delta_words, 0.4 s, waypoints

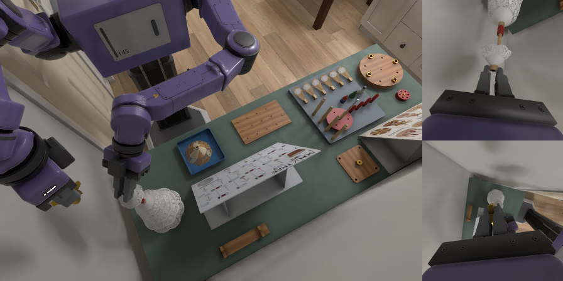R -266 385 70, -13 98 -15, -77 0 63, 10. L -247 571 103, -27 71 -65, 92 0 -38, 15. Camera 973, -5 92 39, 100 6 0

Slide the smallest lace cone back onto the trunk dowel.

R right 0 close 10 L right 2 down 15 near 2 tipaway 0 close 15
